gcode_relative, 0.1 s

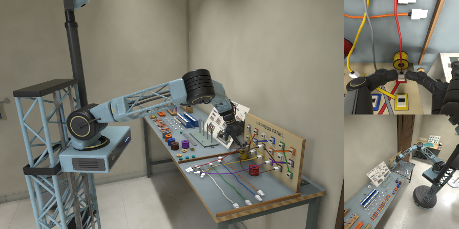R 781 431 86, 37 19 -91, -38 92 4, 17, tips 0 -21 157, 30 122 159, 0 19 160, -30 119 162. Base. Camera 555 -997 719, -12 95 -29, 99 11 -4

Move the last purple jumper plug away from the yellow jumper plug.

G91 G1 X-10.4 Y-8.4 Z5.2 A0.0 B0.7 C-7.1 S16.6
M100 (middle) 0.0 -1.2 0.3
M100 (ring) 0.0 -2.8 3.1
M100 (base) -0.3 0.0 0.0
